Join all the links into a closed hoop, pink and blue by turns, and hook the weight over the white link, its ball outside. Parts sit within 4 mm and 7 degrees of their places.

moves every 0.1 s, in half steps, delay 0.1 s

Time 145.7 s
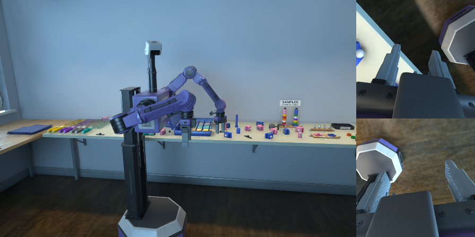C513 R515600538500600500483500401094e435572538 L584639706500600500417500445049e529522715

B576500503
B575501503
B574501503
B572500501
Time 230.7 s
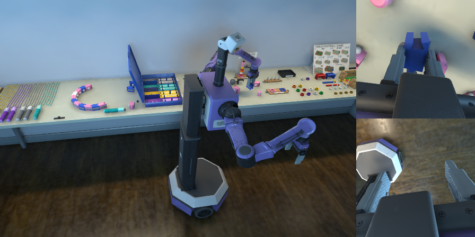C539 R669751481500600500518500402094e594723454 L674786718500600501416501446034e603688701

L501492334498420500500
L501492336498420500500
L501492338498422500500
L502494352498428500500
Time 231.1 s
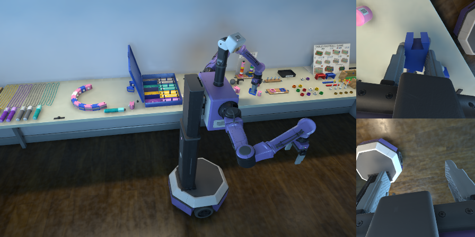C539 R669751481500600500518500402094e594723454 L675784692500600501447501415034e609677686

L502496376498440500500
L501498412498456500500
L501500450
hold
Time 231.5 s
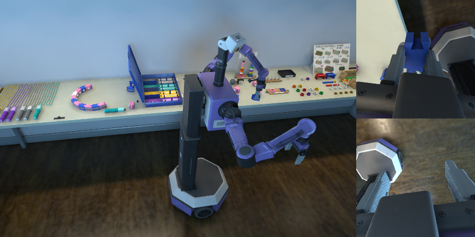C539 R669751480500600500518500402094e594723454 L675784672500600500477501403034e613672674

L500500494
hold
hold
hold
